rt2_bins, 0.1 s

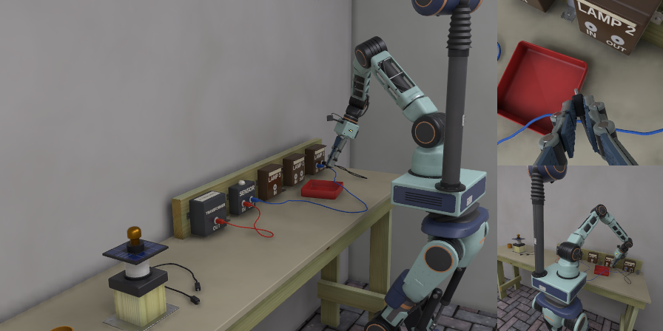R 528 -198 111, 27 34 -90, 78 -63 0, 13. Base. Camera -619 1778 704, 61 -75 -26, -78 -62 -3

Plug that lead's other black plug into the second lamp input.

0 132 137 127 128 128 114 254 128 128 128
